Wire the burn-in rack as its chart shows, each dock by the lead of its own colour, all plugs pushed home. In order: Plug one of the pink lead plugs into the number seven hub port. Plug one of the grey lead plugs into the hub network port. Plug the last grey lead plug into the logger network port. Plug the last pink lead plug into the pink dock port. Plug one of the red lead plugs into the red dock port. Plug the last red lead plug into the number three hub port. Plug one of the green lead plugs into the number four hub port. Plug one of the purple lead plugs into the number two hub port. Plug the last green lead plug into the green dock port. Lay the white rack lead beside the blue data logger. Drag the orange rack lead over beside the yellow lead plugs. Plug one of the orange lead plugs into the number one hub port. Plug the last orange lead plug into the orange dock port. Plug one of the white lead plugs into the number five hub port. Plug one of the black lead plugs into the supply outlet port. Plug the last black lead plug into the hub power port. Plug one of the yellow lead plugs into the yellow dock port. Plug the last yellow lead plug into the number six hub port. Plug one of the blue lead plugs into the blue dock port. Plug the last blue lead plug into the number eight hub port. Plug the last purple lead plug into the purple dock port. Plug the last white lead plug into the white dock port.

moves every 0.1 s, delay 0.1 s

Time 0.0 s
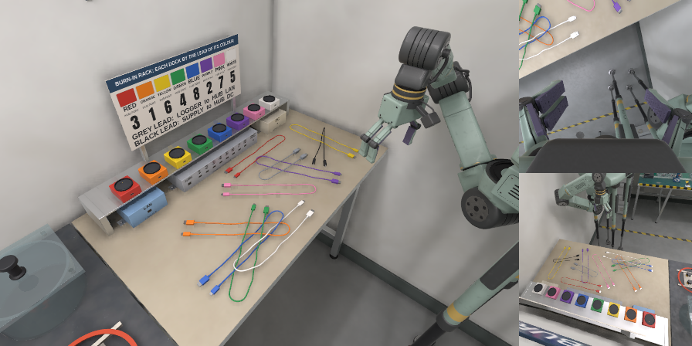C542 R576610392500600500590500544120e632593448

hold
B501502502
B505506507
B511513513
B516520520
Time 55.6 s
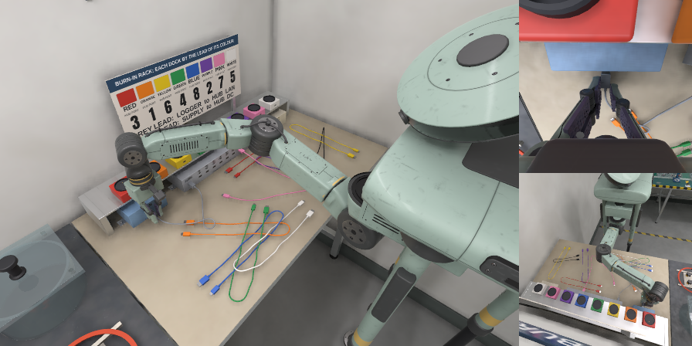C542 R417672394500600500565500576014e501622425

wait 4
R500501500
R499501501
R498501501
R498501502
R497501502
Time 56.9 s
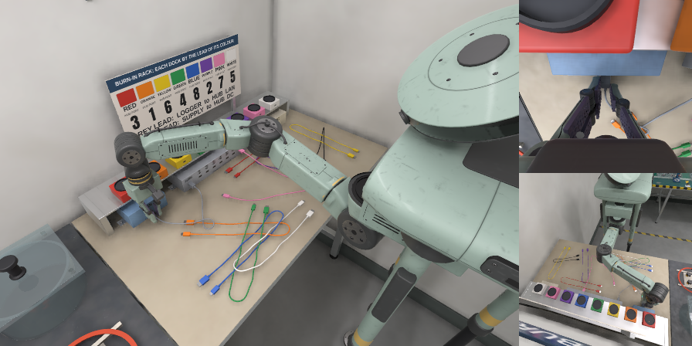C542 R416672395500600500565500576014e500622424

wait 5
R498501502
R497501503
R496501504
R496501504e500497499
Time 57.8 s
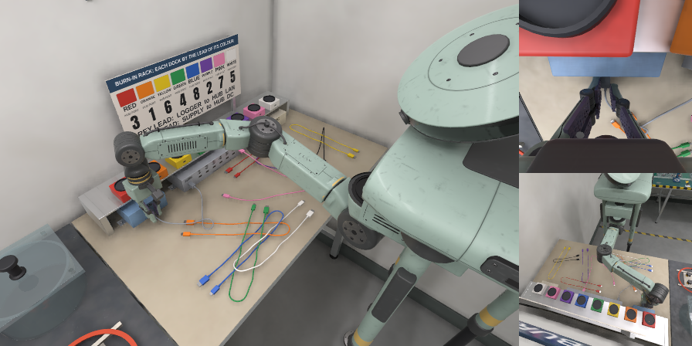C542 R416672395500600500565500576014e500622424

R495501504
R495502505
R495502505
R495502505
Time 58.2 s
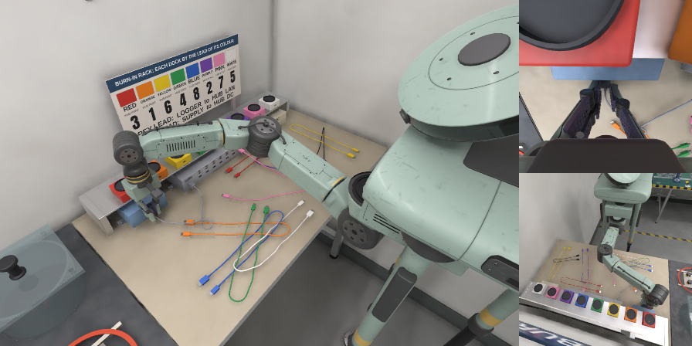C542 R415672396501600500565500576014e500622424

R494502505
R493502505
hold
hold
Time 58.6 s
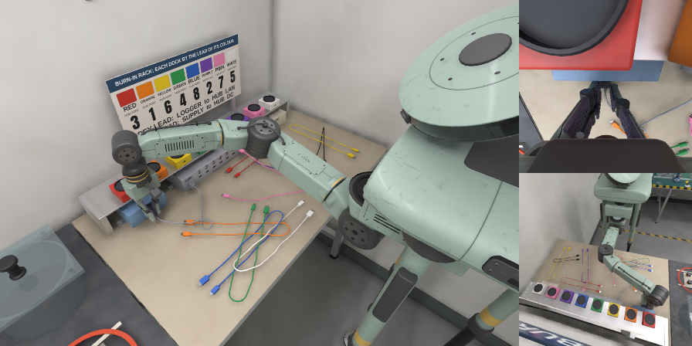C542 R415672396502600499564499576014e499622423

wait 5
R495503505
R497502504
R498502503
R499502502
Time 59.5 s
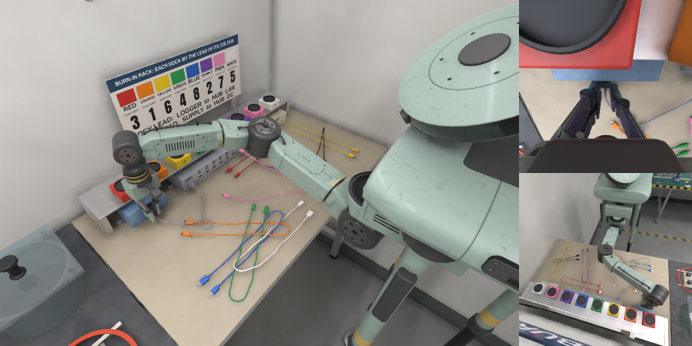C542 R415672396501600499564500577014e499622423

R500502501
R501501500
R501501500
hold
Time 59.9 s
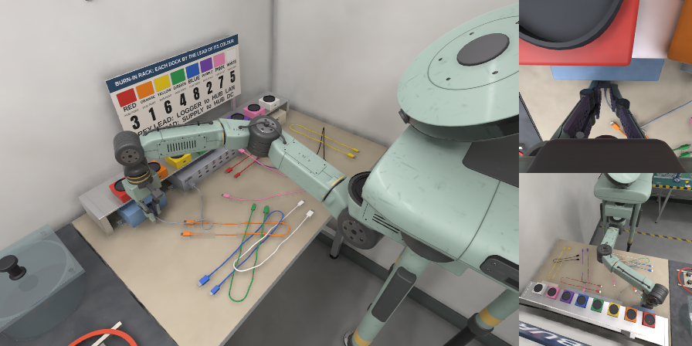C542 R415672396500600500564500576014e500622424

R501501500
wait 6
R501501500500501500515
R501501500500501500514
hold
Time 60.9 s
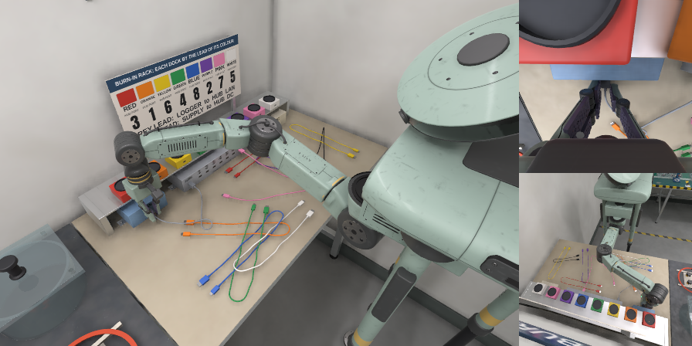C542 R415672396499600500565500576014e500622424

hold
R500500499
hold
hold
hold
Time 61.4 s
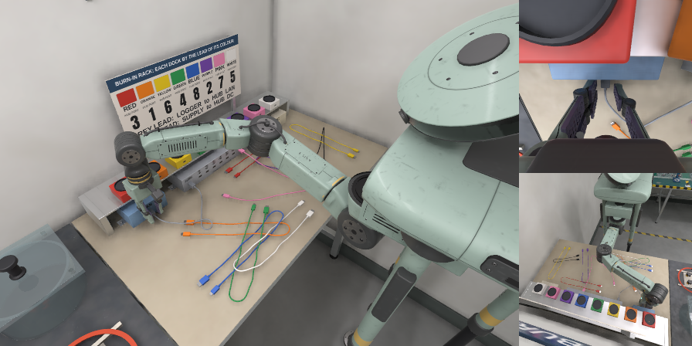C542 R415672396499600500565500576028e500622424

R501491500
R503481500
R512475504500498500500
R523477509500496500500e519485512
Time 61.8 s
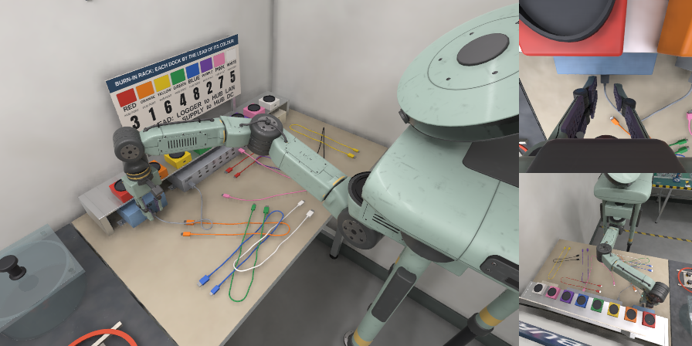C542 R416667396499600500565500576028e501620424

R533487513500494499500
R538496515500493499500
R539501516500493499500
R540501517500494500500e536498526
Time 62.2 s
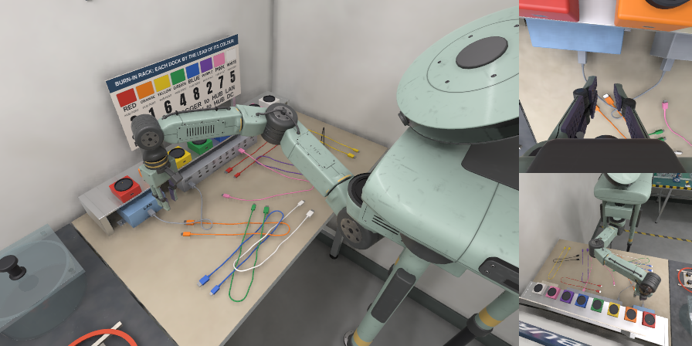C542 R430662401499600501558500582028e511616432

R539500516499494499500
R539500516499493499500
R539501516499493499500e537501519
R540500517500493499500
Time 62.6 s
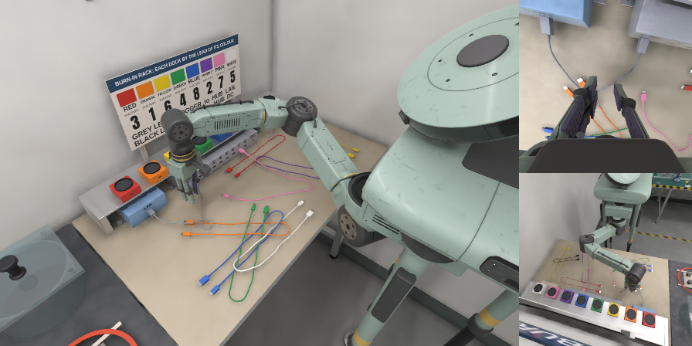C542 R447662408499600500550500587028e527617442

R540501517500493499500
R538506518500494499500
R535515518500496499500e537510513
R531521516500497499500
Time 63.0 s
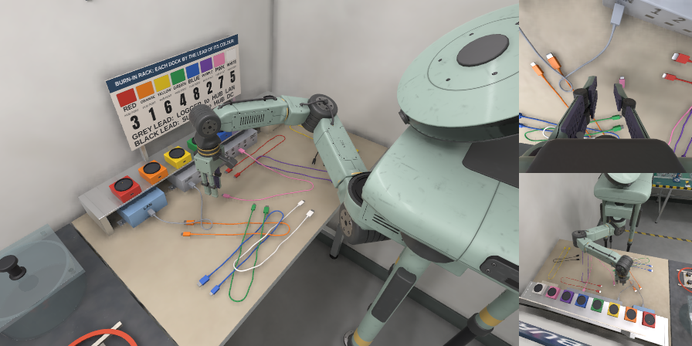C542 R463664415499600501542500591028e543618449

R524521512
R514515508
R507509505
hold
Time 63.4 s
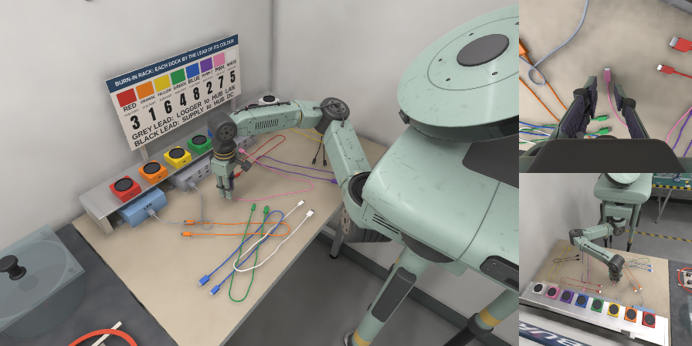C542 R472671419500600500540500592028e554623452

hold
hold
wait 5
R500502500500499500500
R500504501500497500500
